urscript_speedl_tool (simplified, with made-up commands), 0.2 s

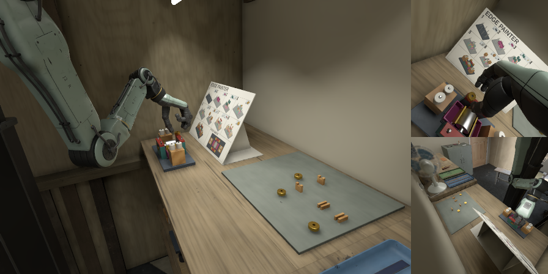R -143 326 971, 3 100 2, 84 -4 53, 41, tips 19 26 148, 31 86 150, 8 86 150, -13 49 79. Base. Camera 1277, -2 37 93, 100 7 0

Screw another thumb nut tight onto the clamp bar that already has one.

speedl(in_tool([-0.173, 0.013, -0.050, 0.01, -0.04, 0.14]), a=5)
rq_move(164)
set_thumb([0.000, 0.000, 0.000])
set_index([0.000, 0.000, 0.000])
set_middle([0.000, 0.000, 0.000])
set_ring([0.000, 0.000, 0.000])
set_base([0.000, 0.000, 0.00])
